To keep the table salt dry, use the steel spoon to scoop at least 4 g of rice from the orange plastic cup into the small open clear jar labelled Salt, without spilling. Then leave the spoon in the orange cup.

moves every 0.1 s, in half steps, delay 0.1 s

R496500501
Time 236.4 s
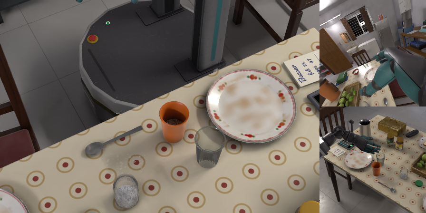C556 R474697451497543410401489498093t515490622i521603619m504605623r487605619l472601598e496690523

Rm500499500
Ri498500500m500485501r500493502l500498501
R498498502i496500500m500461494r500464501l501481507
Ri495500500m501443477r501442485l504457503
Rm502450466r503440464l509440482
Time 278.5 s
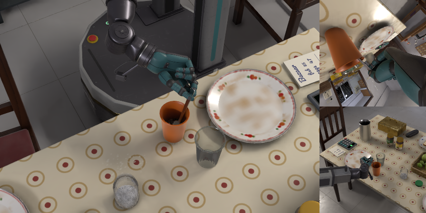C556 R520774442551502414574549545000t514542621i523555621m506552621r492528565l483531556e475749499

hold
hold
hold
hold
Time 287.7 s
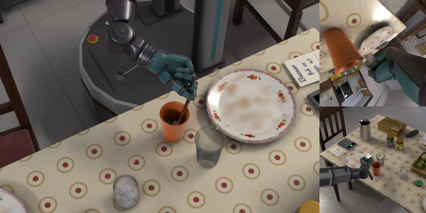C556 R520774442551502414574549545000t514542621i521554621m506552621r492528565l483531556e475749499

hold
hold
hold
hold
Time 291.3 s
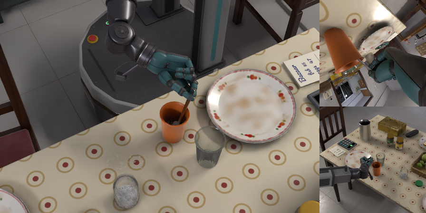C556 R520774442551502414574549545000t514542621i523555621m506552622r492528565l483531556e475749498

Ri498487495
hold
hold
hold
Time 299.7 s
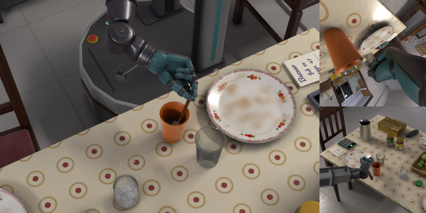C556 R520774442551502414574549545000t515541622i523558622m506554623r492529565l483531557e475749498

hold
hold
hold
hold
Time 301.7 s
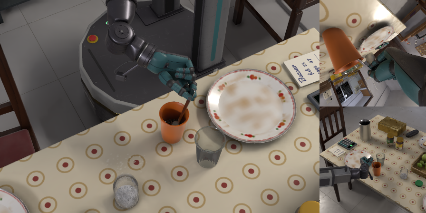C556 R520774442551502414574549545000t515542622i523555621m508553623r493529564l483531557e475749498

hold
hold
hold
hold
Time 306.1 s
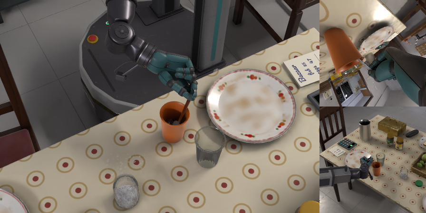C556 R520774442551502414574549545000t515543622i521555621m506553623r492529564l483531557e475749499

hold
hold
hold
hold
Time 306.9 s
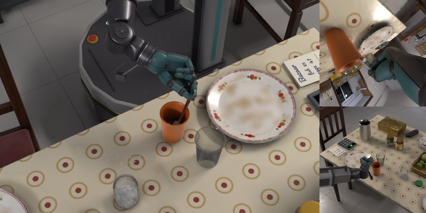C556 R520774442551502414574549545000t515543622i521555621m506553623r492529564l483531557e475749499

Rt505538474i499487495m497473481
hold
hold
hold
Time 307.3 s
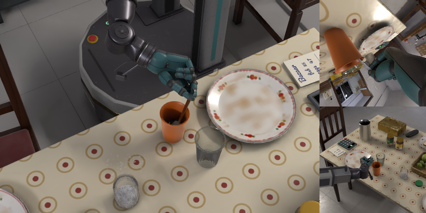C556 R520774442551502414574549545000t515543622i522556621m506553623r492529564l483531557e475749499

hold
hold
hold
hold
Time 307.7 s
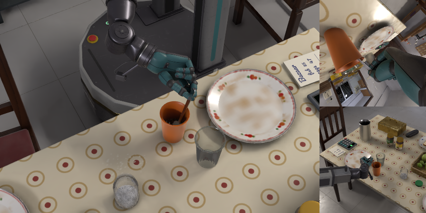C556 R520774442551502414574549545000t515543622i522556621m506553623r492529564l483531557e475749499

hold
hold
hold
hold
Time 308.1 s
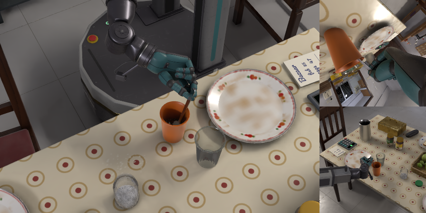C556 R520774442551502414574549545000t515543622i522556621m506553623r492529564l483531557e475749499

hold
hold
hold
hold
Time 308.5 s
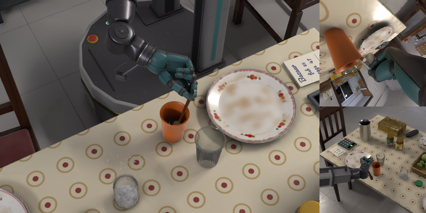C556 R520774442551502414574549545000t515543622i522556621m506553623r492529564l483531557e475749499

hold
hold
hold
hold
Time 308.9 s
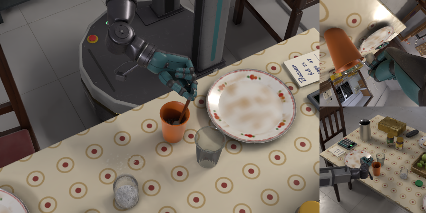C556 R520774442551502414574549545000t515543622i522556621m506553623r492529564l483531557e475749499

Rt505538475i499488496m497472480
hold
hold
hold
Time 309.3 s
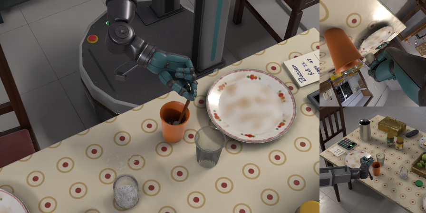C556 R520774442551502414574549545000t515543622i523555621m506552623r492529564l483531557e475749499

hold
hold
hold
hold
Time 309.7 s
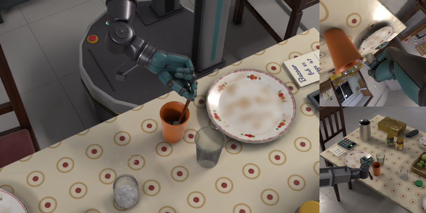C556 R520774442551502414574549545000t515543622i523555621m506552623r492529564l483531557e475749499

hold
hold
hold
hold
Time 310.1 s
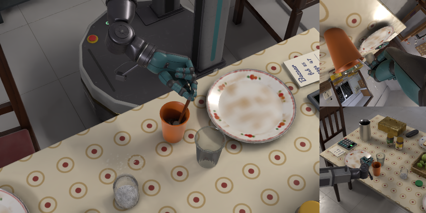C556 R520774442551502414574549545000t515543622i523555621m506552623r492529564l483531557e475749498

hold
hold
hold
hold
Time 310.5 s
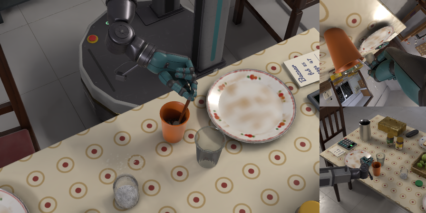C556 R520774442551502414574549545000t515543622i523555621m506552623r492529564l483531557e475749499

hold
hold
hold
hold
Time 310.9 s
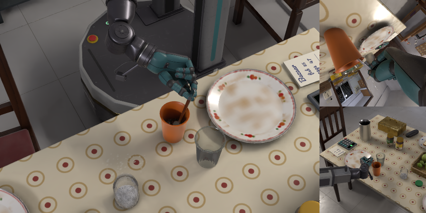C556 R520774442551502414574549545000t515543622i523555621m506552623r492529564l483531557e475749499

hold
hold
hold
hold
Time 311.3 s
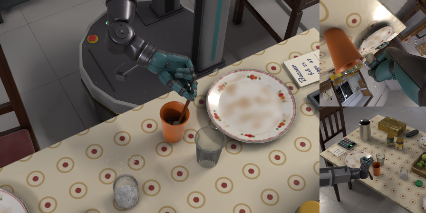C556 R520774442551502414574549545000t515543622i523555621m506552623r492529564l483531557e475749498

hold
hold
hold
hold
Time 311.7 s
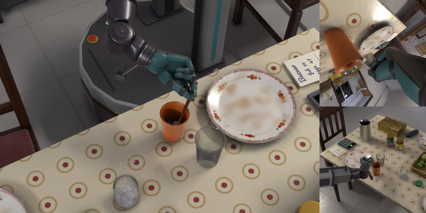C556 R520774442551502414574549545000t515543622i523555621m506552623r492529564l483531557e475749499

hold
Ri498489496m497472479
hold
hold
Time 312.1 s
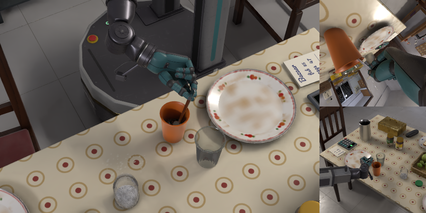C556 R520774442551502414574549545000t515543622i523556621m506552623r492529564l483531557e475749499

hold
hold
hold
hold
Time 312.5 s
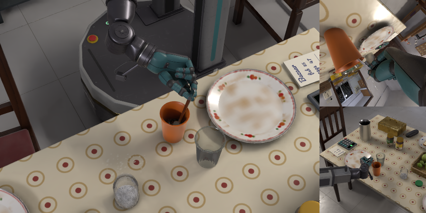C556 R520774442551502414574549545000t515543622i523556621m506552623r492529564l483531557e475749499

hold
hold
hold
hold
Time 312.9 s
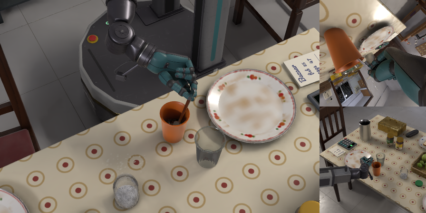C556 R520774442551502414574549545000t515543622i523556621m506552623r492529564l483531557e475749499

hold
hold
hold
hold
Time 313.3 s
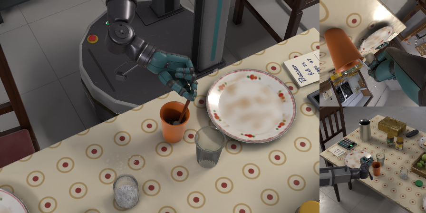C556 R520774442551502414574549545000t515543622i523556621m506552623r492529564l483531557e475749499

hold
hold
hold
hold
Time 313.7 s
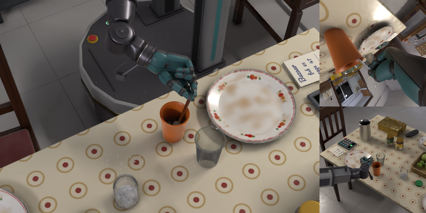C556 R520774442551502414574549545000t515543622i523556621m506552623r492529564l483531557e475749499

hold
hold
Rt506538475m497471478
hold
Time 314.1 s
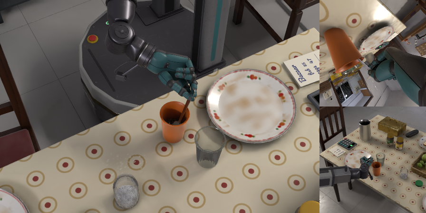C556 R520774442551502414574549545000t515543622i523556621m506552623r492529564l483531557e475749499

hold
hold
hold
hold
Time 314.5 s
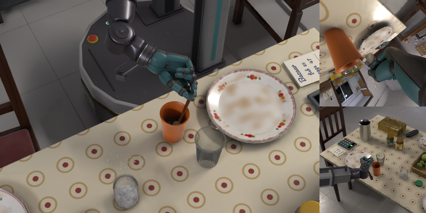C556 R520774442551502414574549545000t515543622i523556621m506552623r492529564l483531557e475749499

hold
hold
hold
hold
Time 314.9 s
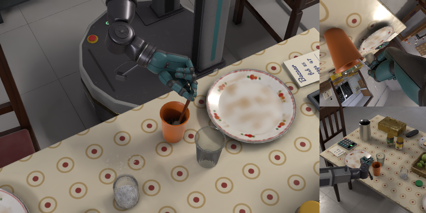C556 R520774442551502414574549545000t515543622i523556621m506552623r492529564l483531557e475749499

hold
hold
hold
R495480505504486501500
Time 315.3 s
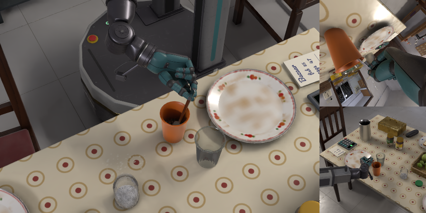C556 R520774442551502414574549545000t515543622i523556621m506552623r492529564l483531557e475749499

R490462510506474501500
R484460509506468499500
R482470507502468498500
R487498504497476504500
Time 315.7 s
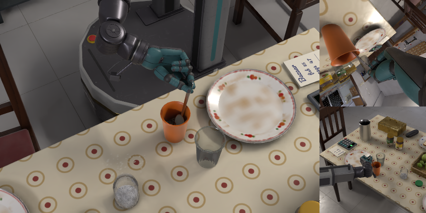C556 R518768444566505425564548560000t516543622i523556622m506551622r492529564l483531557e471744493

R491524502490486508500
R490536498490492510500
R489534496490494508500
R493522496495496505500
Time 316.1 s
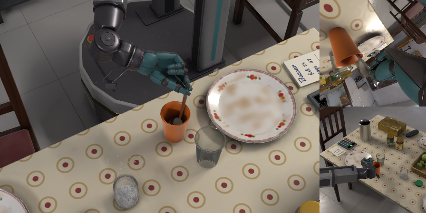C556 R517772445573505432555555563000t516543622i523557622m506551622r492529564l483531557e468746488

hold
hold
Rt504539474m497473479
hold
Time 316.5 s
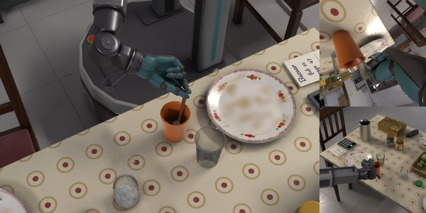C556 R517774444574505433553557563000t516543622i523557622m506551622r492529564l483531557e467747487

hold
hold
hold
hold
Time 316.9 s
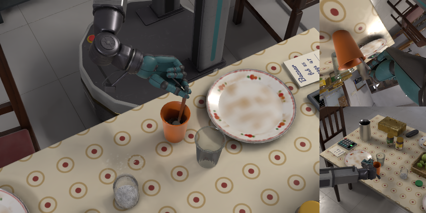C556 R517774444574505433553557563000t516543622i523557622m506551622r492529564l483531557e467747487

hold
hold
hold
hold
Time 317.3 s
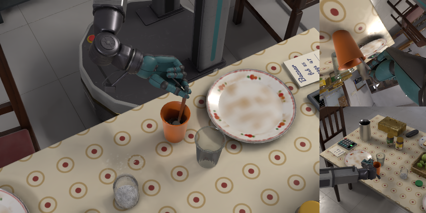C556 R517774444574505433553557563000t516543622i523557622m506551622r492529564l483531557e467747487

hold
hold
hold
Rt503539474
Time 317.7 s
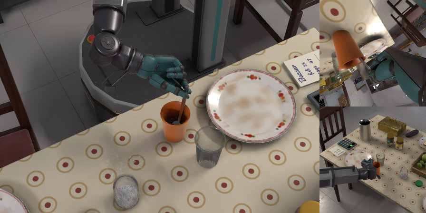C556 R517774444574505433553557563000t516543622i523557622m506551622r492529564l483531557e467747487

hold
hold
hold
hold
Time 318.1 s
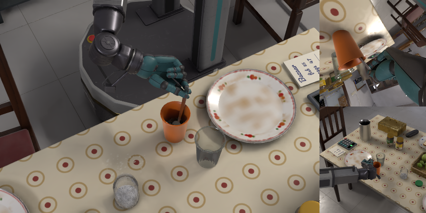C556 R517774444574505433553557563000t516543622i523557622m506551622r492529564l483531557e467747487

hold
hold
hold
hold
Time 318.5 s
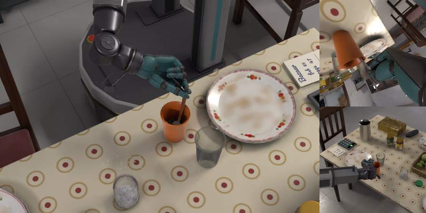C556 R517774444574505433553557563000t516543622i523557622m506551622r492529564l483531557e467747487

hold
hold
hold
hold
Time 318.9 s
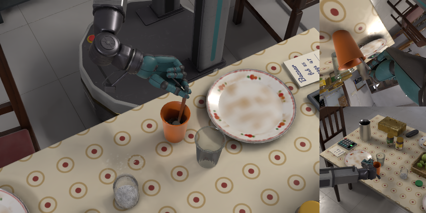C556 R517774444574505433553557563000t516543622i523557622m506551622r492529564l483531557e467747487

hold
hold
hold
hold
